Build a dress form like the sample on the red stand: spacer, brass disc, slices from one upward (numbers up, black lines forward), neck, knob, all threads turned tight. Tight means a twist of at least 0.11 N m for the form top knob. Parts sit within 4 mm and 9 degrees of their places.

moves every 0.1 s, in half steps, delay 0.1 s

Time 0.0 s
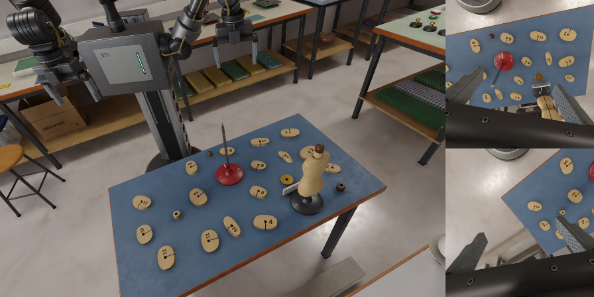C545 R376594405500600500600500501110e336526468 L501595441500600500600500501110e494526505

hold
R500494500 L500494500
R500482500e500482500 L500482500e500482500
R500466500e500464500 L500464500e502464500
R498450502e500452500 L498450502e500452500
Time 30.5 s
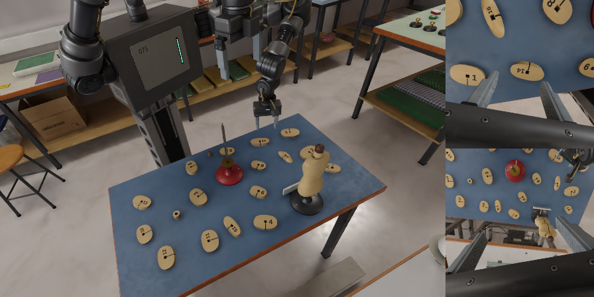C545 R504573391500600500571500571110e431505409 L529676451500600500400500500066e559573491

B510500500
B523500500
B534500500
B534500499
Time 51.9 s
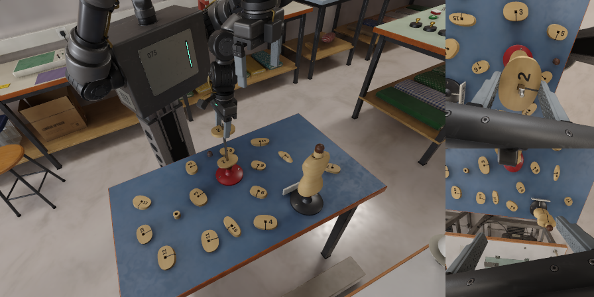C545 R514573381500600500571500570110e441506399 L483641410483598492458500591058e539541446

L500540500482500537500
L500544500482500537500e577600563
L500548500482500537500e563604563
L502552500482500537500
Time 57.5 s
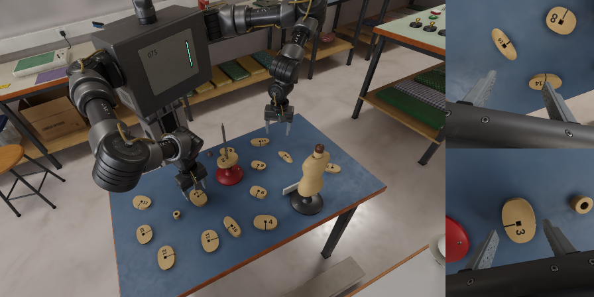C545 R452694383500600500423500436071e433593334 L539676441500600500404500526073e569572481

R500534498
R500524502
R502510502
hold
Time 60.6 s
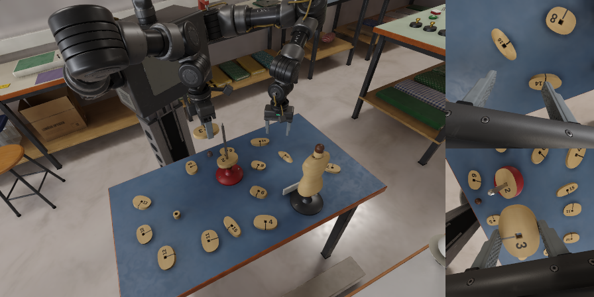C545 R472628400500600500538500407058e440535353 L539676441500600500404500526073e569572481

R507512518
hold
hold
hold
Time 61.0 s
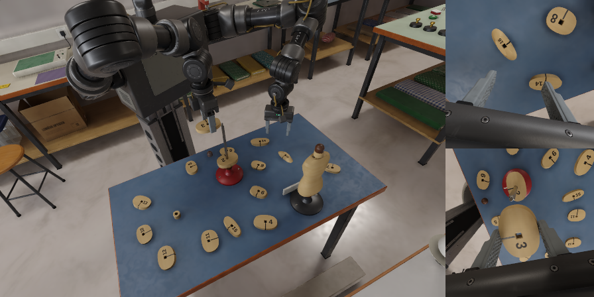C545 R474629405500600500542500409058e444535357 L539676440500600500404500526073e569572481

R514496507
R529494513
R543496522e525494531
R549498524
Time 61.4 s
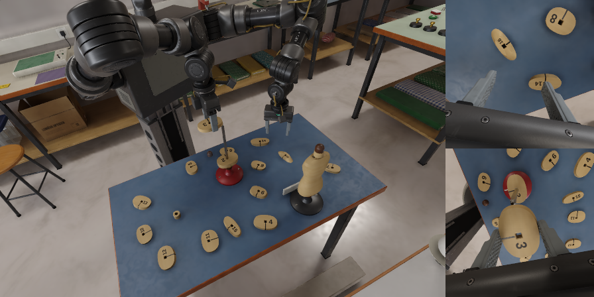C545 R476628406500600500542500409058e446535358 L539676440500600500404500526073e569572481

R541502520
R527506513
R514512507
R504514502
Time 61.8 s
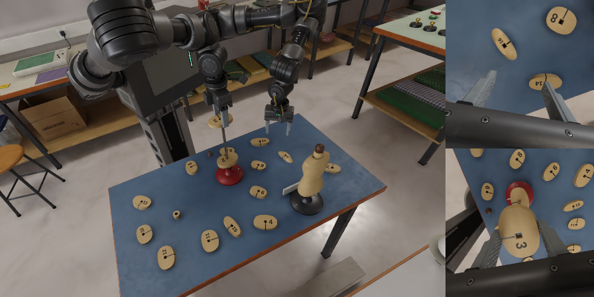C545 R485629410500600500541500409058e451535364 L539676441500600500404500526073e569572481

R500516500
R500516500
R500518500
R500518500
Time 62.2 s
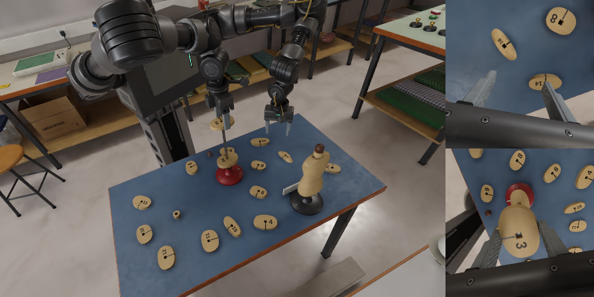C545 R485632410500600500541500409058e453538364 L539676440500600500404500526073e569572481

R498522500
R498526500500498498500
R500528500507500484500
R502528500513500471500
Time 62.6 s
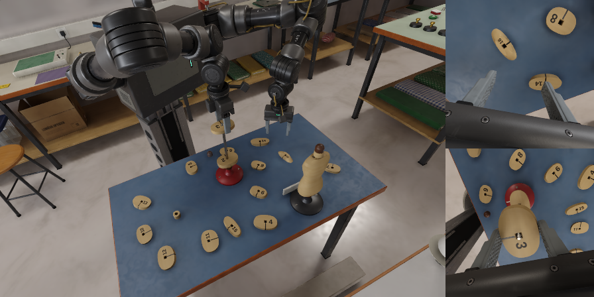C545 R485637410500600500542500409058e454541363 L539676440500600500404500526073e569572481

R500530500520500463500
R500534500520500463500
R500538500518500465500
R500540502518500465500
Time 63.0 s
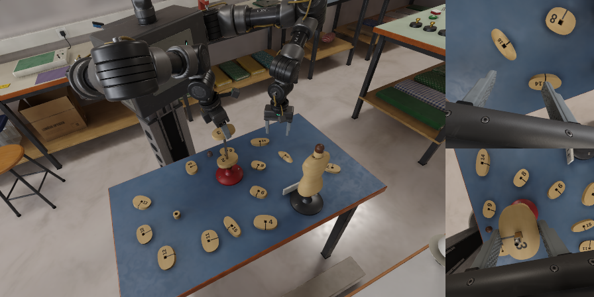C545 R485643410524596511542500409058e448550351 L539676440500600500404500526073e569572481

R502542502518500463500
R502544502518500463500e441620433
R502548502520500463500
R502554502518500465500
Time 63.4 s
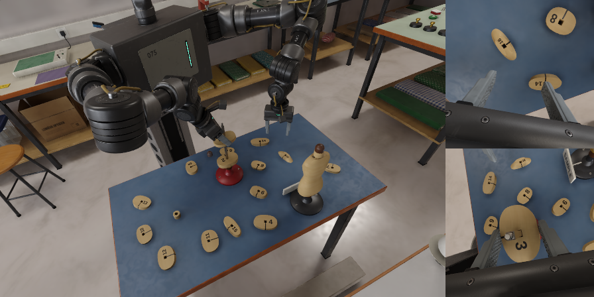C545 R486651411548585522542500409058e440571338 L539676440500600500404500526073e569572481

R502562500511500476500
R502570500
R502572500
R502564500
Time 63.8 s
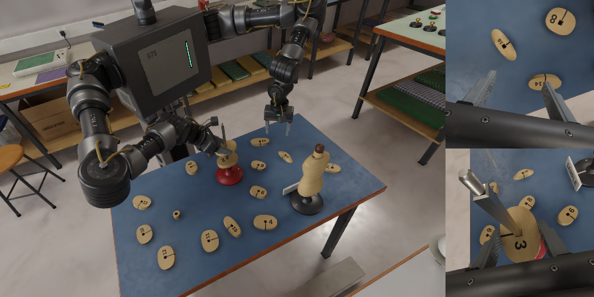C545 R486664411561574529542500409058e422602330 L539676440500600500404500526073e569572481

R502548500e474550507
R502534500
R502522500
R502516500500500500515
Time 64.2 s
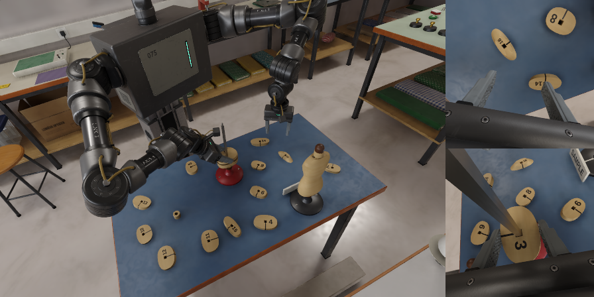C545 R486674411561574529542500409058e416614332 L539676440500600500404500526073e569572481

hold
hold
hold
hold
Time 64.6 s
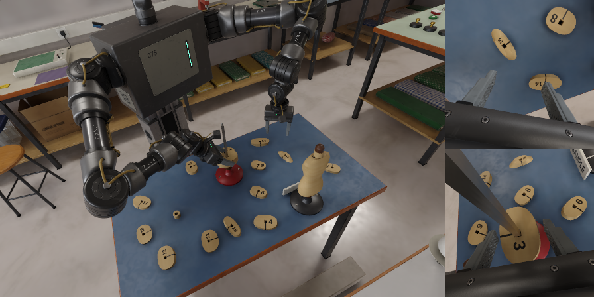C545 R486676410561574529542500409073e414616332 L539676440500600500404500526073e569572481

hold
R490496496
R481490487
R469476467
R468460449
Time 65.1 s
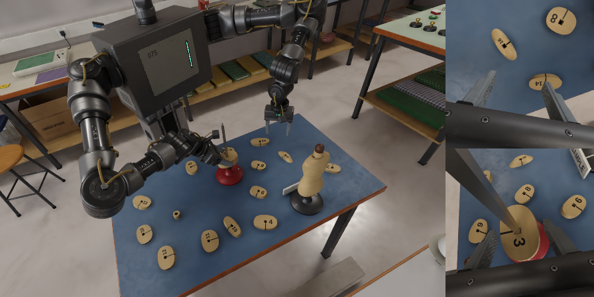C545 R485676410561574529542501409073e412615331 L539676441500600500404500526073e569572481

R487444423498504504500
R514438409496508510496
R542442402491516522500e541370486
R558454400489524532500e574366503
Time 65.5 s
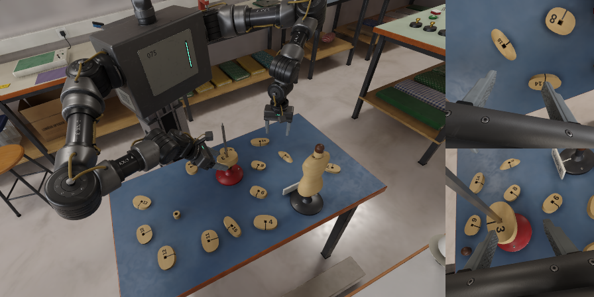C545 R481665395560575526540500408073e405601325 L539676440500600500404500526073e569572481

R572468403486528535500e589386520 Le500498500
R580484401488530538500e591418532
R582506405490530538500e598448542
R580528409492530538500e602474550
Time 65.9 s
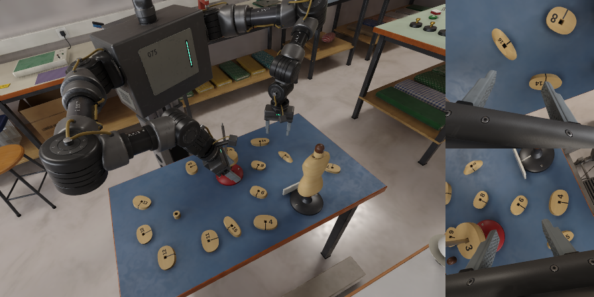C545 R494658375544589511523501403069e420579327 L539676441500600500404500526073e569572481

R576556419494528538500
R567576433494528538500
R552596448496528536500
R538604464499526534500
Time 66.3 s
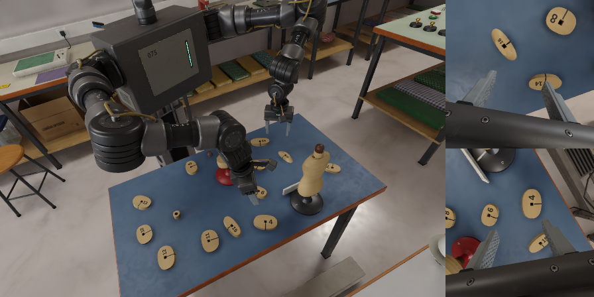C545 R509668358520598502503501400069e441578339 L539676440500600500404500526073e569572481

R523598477499520526500e586564586
R513580489499514518500e561552575
R506558496e534544545
R502536500498502502500e515526523
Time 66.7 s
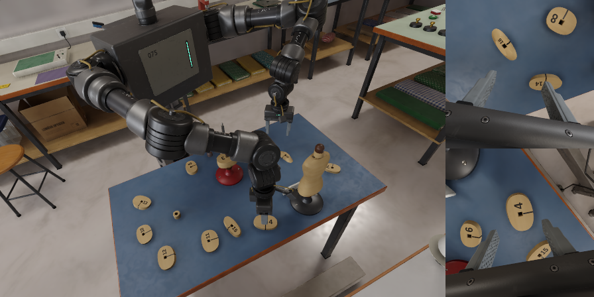C545 R515687353501600501487501401069e459590355 L539676440500600500404500526073e569572481

R498520500e506514506
hold
R500502500
hold
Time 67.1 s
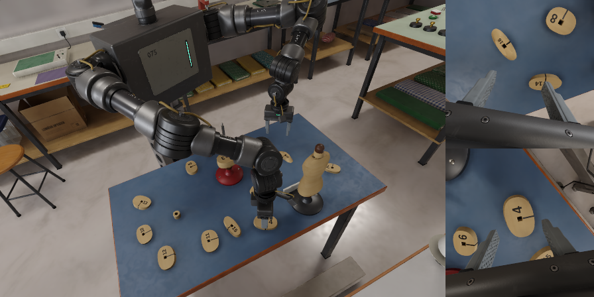C545 R515692352500600500486500401069e461594358 L539676440500600500404500526073e569572481

hold
R500518502
R500536502
R500548502
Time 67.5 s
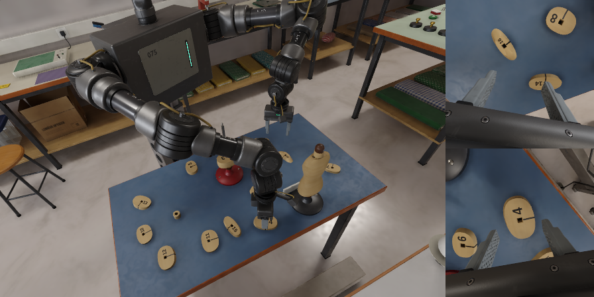C545 R515694353500600500486500401069e461595358 L539676441500600500404500526073e569572481

R502542500
R500534500
R500524500
R500512500
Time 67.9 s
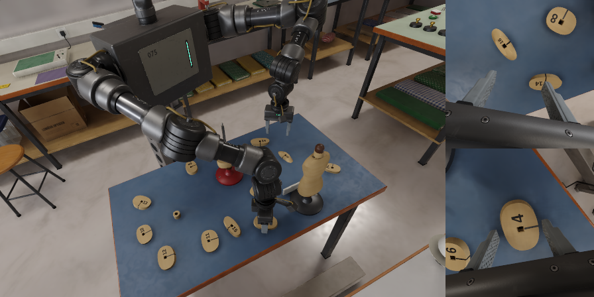C545 R515702353500600500486500401069e462602362 L539676441500600500404500526073e569572481

hold
hold
hold
R500500500500500500483
hold
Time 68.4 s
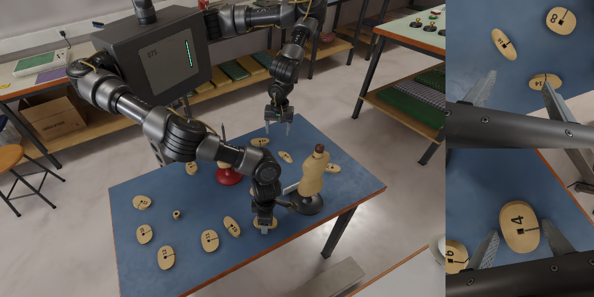C545 R515703353500600500486500401069e462603363 L539676440500600500404500526073e569572481

R500500500
hold
R500494500
R500482500500500500495
R500460500500506500500
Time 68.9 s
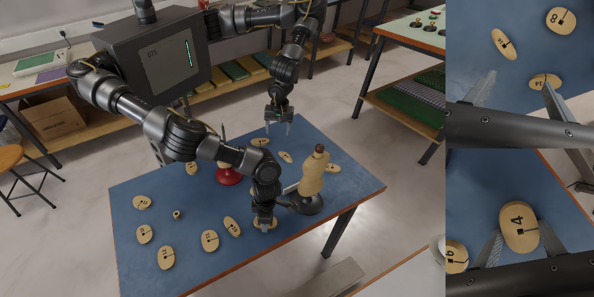C545 R515703353500600500487500401056e462603363 L539676440500600500404500526073e569572481

R498436502500516500500
R496408504500536500500
R496388506500560500500
R494374510502578500500e481420465
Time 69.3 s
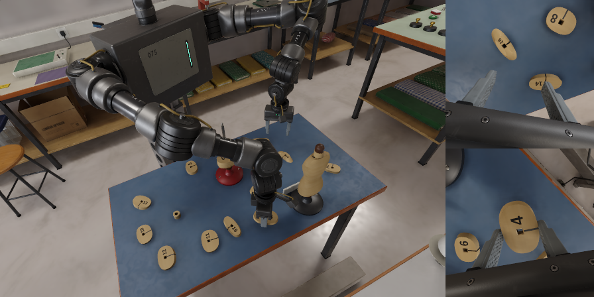C545 R515691353500600500475500403056e460594357 L539676440500600500404500526073e569572481

R491372516502584502500e485406479
R489374522502584502500e487392487
R485378527502584502500e484390495
R480378535502584502500e480388501
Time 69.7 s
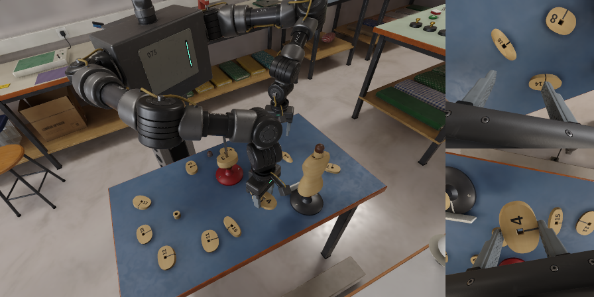C545 R514666356501600500427501432056e456576352 L539676440500600500404500526073e569572481

R474382543500586502500e478388509
R468388553500586502500e475396513
R463396564502584502500e473404517
R459408576502584502500e471412519
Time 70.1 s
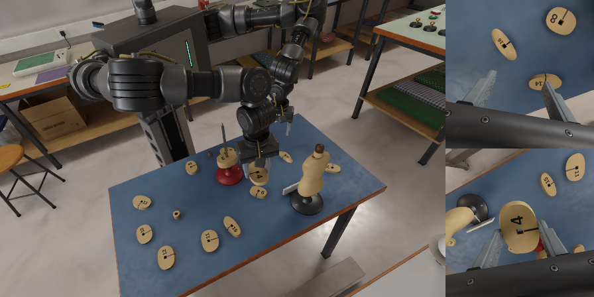C545 R509642364501600499401501485056e451553353 L539676440500600500404500526073e569572481

R454420588502584502500e475422523
R448438596502584502500e479438521
R441454606502584502500e487458517
R439474610502586502500e501480516
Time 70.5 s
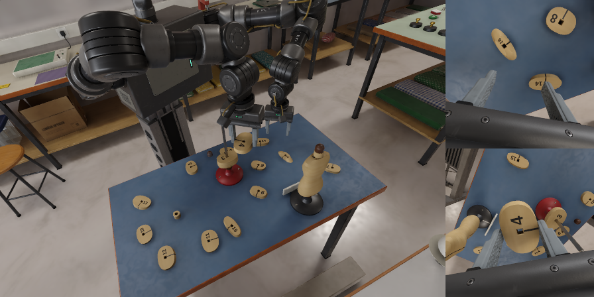C545 R501625381501600499409501542056e446538357 L539676441500600500404500526073e569572481

R441496608502584502500e511484524
R448516596502572502500e519490529
R459530578502552502500e525506525
R472534555502530500500e525518515
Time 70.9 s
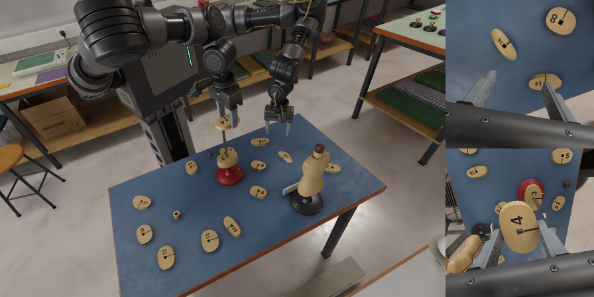C545 R489623402500600499447501585056e447533361 L539676440500600500404500526073e569572481

R483528531
R491518516
hold
hold
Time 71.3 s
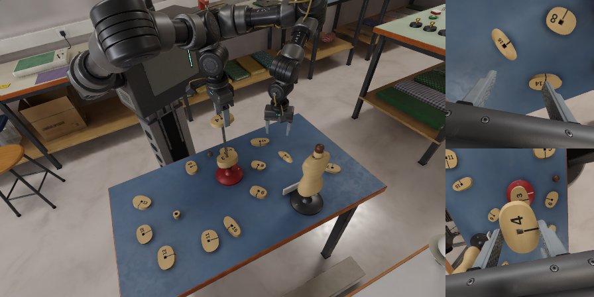C545 R485629410500600500458500591056e451536364 L539676440500600500404500526073e569572481

hold
R500506500
R500514500
R500518500
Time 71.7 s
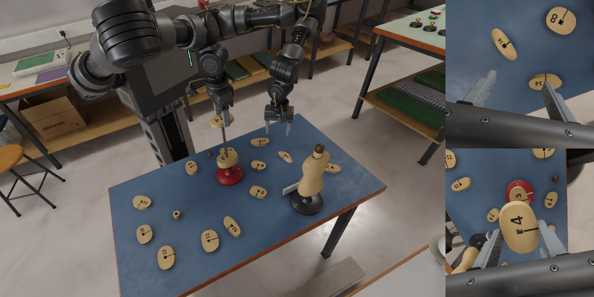C545 R485629411500600500458500591056e452537364 L539676441500600500404500526073e569572481

R500516500
R500516500
R498518500
R498522500
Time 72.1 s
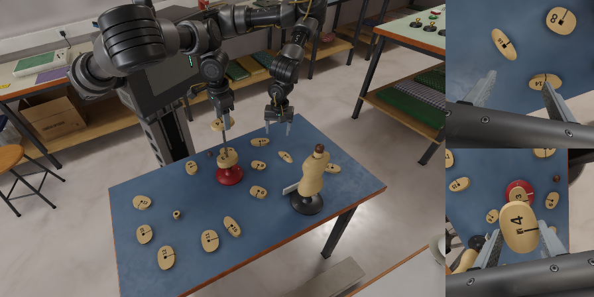C545 R485633411500600500458500591056e453539363 L539676440500600500404500526073e569572481

R500526500502500498500
R502528500507500486500
R502530500513500473500
R502530502518500463500
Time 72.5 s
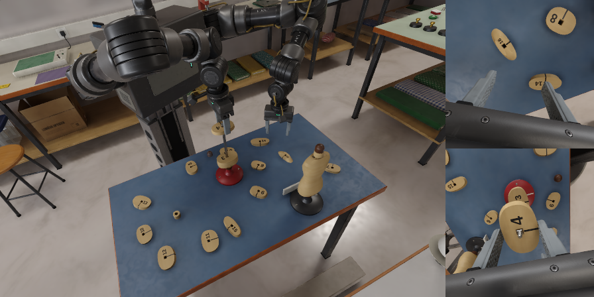C545 R485637411501600501458500591056e454544361 L539676441500600500404500526073e569572481

R502532502520500461500
R502532502520500463500
R502532500518500465500
R504534500518500463500e457586440
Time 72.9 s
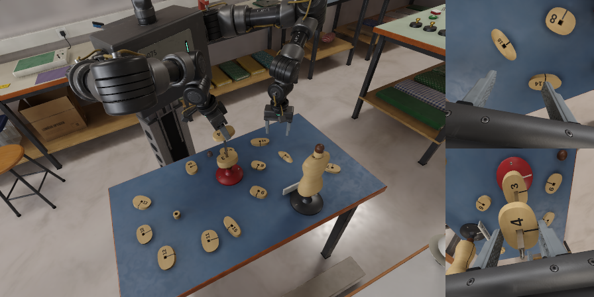C545 R485644411530594514458500591056e447555348 L539676440500600500404500526073e569572481

R504534502518500463500e445604438
R504536502515500467500e440626441
R504542500513502473500e432636451
R504552500509502484500e443620470
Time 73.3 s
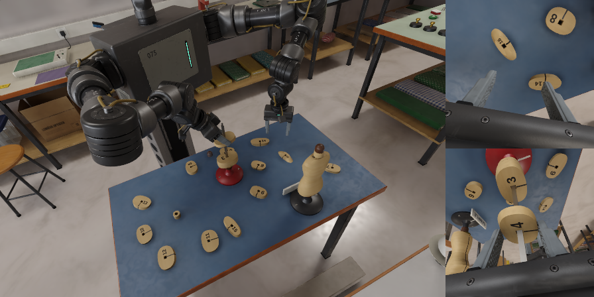C545 R485651411552582525458500591055e436576335 L539676440500600500404500526073e569572481

R504564500e459602486
R504572500500500498500e466592499
R504574500e466588503
R504562500e470574505
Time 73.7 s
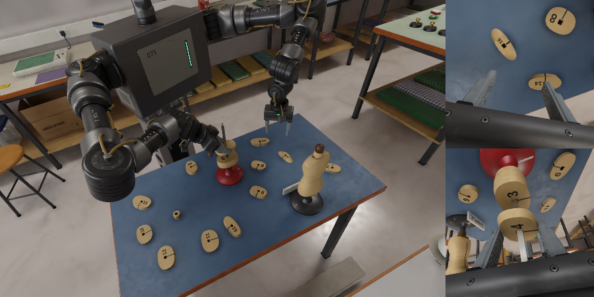C545 R485663411558577527458500591055e426598332 L539676441500600500404500526073e569572481

R504544500e476554505
R504526500e486530503
R504516500500500500516e492518504
R502510500e496508502
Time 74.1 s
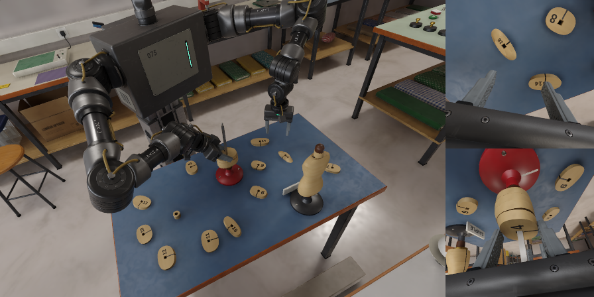C545 R485672411559576527458500591055e421609332 L539676440500600500404500526073e569572481

R502508500500500502500e500508502
Re502502502
hold
hold
